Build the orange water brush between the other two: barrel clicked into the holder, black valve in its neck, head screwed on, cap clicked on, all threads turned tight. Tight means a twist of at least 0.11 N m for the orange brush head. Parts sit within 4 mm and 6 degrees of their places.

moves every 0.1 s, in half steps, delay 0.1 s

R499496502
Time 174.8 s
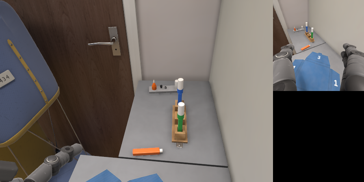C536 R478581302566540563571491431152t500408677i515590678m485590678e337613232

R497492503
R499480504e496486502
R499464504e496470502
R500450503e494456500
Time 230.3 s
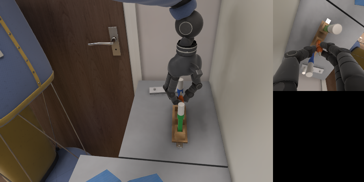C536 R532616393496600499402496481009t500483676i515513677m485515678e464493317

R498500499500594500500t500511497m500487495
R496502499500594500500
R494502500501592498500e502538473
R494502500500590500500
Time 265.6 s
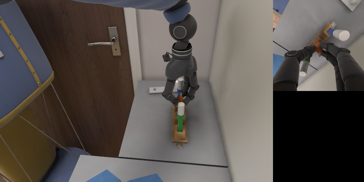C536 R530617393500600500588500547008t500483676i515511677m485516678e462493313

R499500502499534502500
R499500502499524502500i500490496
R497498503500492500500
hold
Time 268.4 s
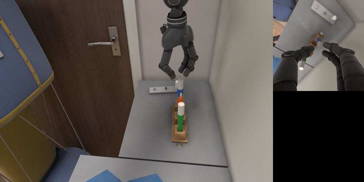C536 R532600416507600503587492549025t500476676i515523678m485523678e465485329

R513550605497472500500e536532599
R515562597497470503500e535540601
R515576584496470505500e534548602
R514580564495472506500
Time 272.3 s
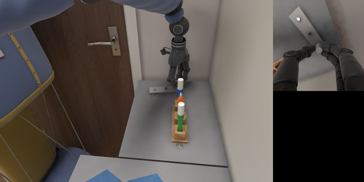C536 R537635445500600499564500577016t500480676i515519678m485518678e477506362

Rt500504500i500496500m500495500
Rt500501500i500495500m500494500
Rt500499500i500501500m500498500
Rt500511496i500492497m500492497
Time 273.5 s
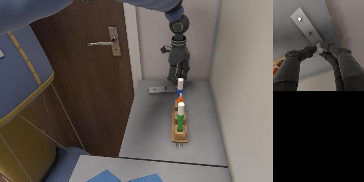C536 R537631445501600500563500578005t500486675i515515678m485511677e476503361

R518406455504476495500t500523489i500480492e477434459
R523404436505464494500t500523488i500480491m500481491e471430441
R523408414505454494500t500525487i500478490m500480490e467432427
R515416405504450495500t500527485i500476489m500478489e463434426
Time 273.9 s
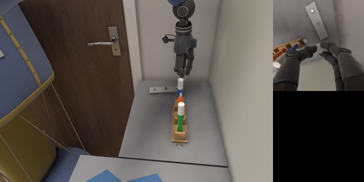C536 R541614434504600503547495588005t500486675i515515678m485511677e472491353

R506424397500448497500e459436428
R496434397498448499500t500527486e456438434
R483446394494448500500
R470456396493450502500
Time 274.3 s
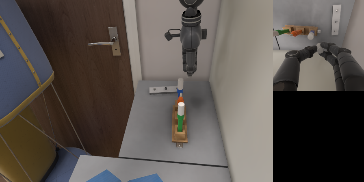C536 R542599412505600505510494599004t500486675i515515678m485511677e462476337

R468474415493458505500
R471488436492468506500e477474483
R479500463493478505500e489484501
R486504483495488503500
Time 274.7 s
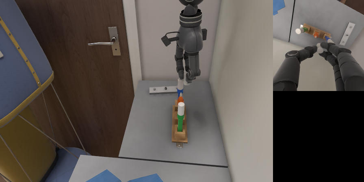C536 R536595395502600502482499598004t500486675i515515678m485511677e454467327

R492504494
R495502496499498502500
hold
R499500502
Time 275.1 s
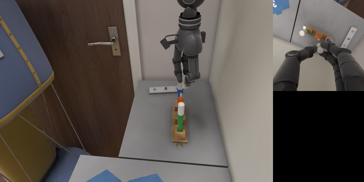C536 R535596393500600500478500597004t500486675i515515678m485511677e453465327

hold
hold
hold
hold
hold
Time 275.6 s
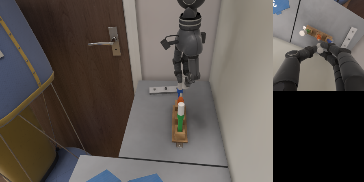C536 R535596393500600500478500598004t500486675i515515678m485511677e453466327

hold
R499498504
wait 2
R497496503
hold
R497498503
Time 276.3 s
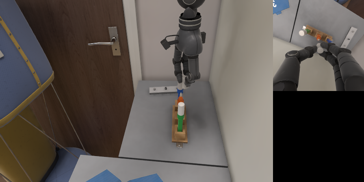C536 R535596393500600500478500598004t500486675i515515678m485511677e453466327

R494502500502500501500
R491506498504500501500
R487512494507500501500
R482516490510500501500
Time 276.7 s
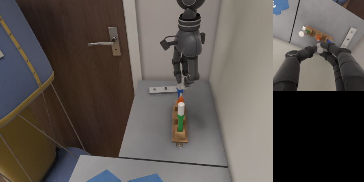C536 R534597393500600502478498598004t500486675i515515678m485511677e453466325

R484520491509500502500
R488522495506500502500
R495522503504500501500t500526487i500475488
R499520504
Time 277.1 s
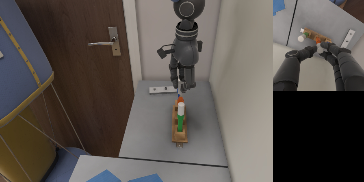C536 R531602391498600508478492597004t500486675i515515678m485511677e453471317

R499514502
R499508502
hold
hold
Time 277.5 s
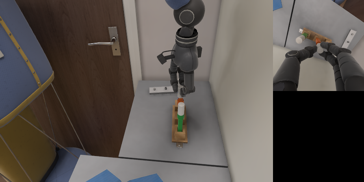C536 R531605391498600509478491597005t500486675i515515678m485511677e453473316

hold
R497500503
R499502502
R499504502
R500506503
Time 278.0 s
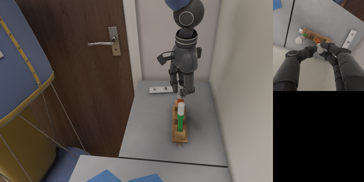C536 R531606391499600509478491597005t500486675i515515678m485511677e454474316

R499508504e506504508
R499508504e506504508
R499508502e507508504
R497508500e507512501
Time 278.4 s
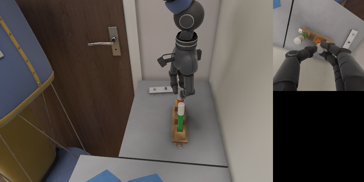C536 R531608391498600509478491597005t500486675i515515678m485511677e454474317

R499508502e507512501
R499508502e509514502
R499510502
R497514503
